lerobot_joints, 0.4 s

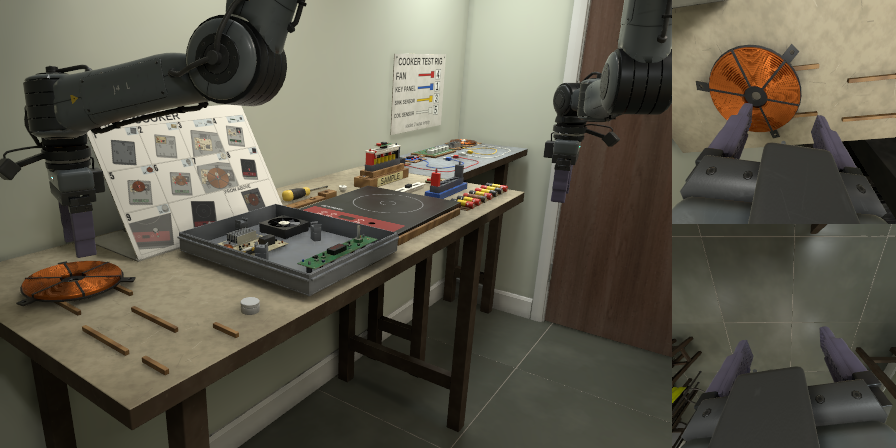R joints -6 -2 37 92 -27 -86 -51, 330 -437 895, 0 0 -100, 65 -76 -1, 88. L joints 5 15 47 69 -48 -81 -77, 343 569 896, 0 0 -100, -97 -23 0, 78. Torso joints 655. Base. Camera -581 511 1195, 88 -37 -30, -39 -92 2
{"right_j1.pos": -5.6, "right_j2.pos": -2.2, "right_j3.pos": 37.3, "right_j4.pos": 92.1, "right_j5.pos": -26.8, "right_j6.pos": -86.2, "right_j7.pos": -50.9, "right_grip.pos": 94, "left_j1.pos": 4.5, "left_j2.pos": 15.2, "left_j3.pos": 46.7, "left_j4.pos": 69.2, "left_j5.pos": -48.4, "left_j6.pos": -80.6, "left_j7.pos": -77.0, "left_grip.pos": 83, "t1.pos": 655.5, "forward.pos": 0.0, "left.pos": 0.0, "turn_left.pos": 0.0}

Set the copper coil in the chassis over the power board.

{"right_j1.pos": -5.6, "right_j2.pos": -2.2, "right_j3.pos": 37.3, "right_j4.pos": 92.1, "right_j5.pos": -26.7, "right_j6.pos": -86.2, "right_j7.pos": -50.9, "right_grip.pos": 94, "left_j1.pos": 4.5, "left_j2.pos": 17.8, "left_j3.pos": 44.3, "left_j4.pos": 65.3, "left_j5.pos": -46.2, "left_j6.pos": -77.2, "left_j7.pos": -77.9, "left_grip.pos": 83, "t1.pos": 655.5, "forward.pos": 0.0, "left.pos": 0.0, "turn_left.pos": 0.0}
